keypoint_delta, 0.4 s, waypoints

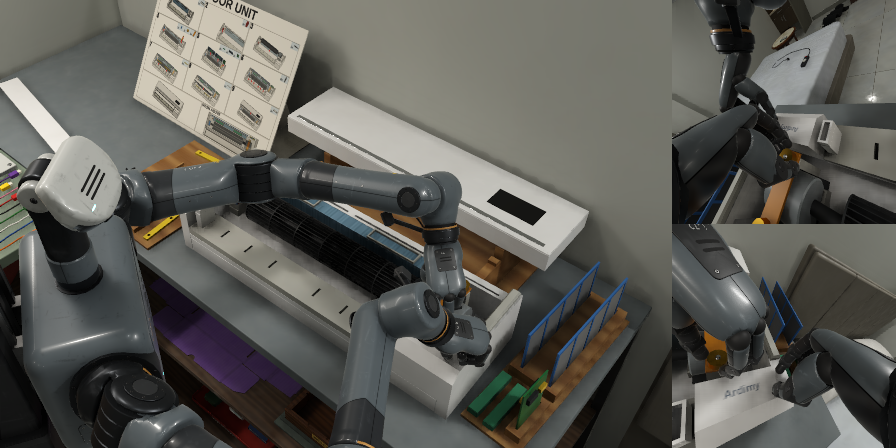R 210 1019 739, -2 99 17, 99 1 10, 4, tips 17 32 124, 25 61 125, 6 44 75, -13 40 67. L 180 1021 830, 3 100 -2, -15 2 99, 21, tips 20 -26 124, 25 -64 125, 6 -63 125, -13 -42 57. Base. Camera 1165, 0 69 72, 100 0 0

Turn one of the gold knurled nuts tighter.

R500508500496499499505499500t500499500i500501500m500500500r500500500 L501501499496500521502501484t498506500i501489500m500488499r500502507 B500500500
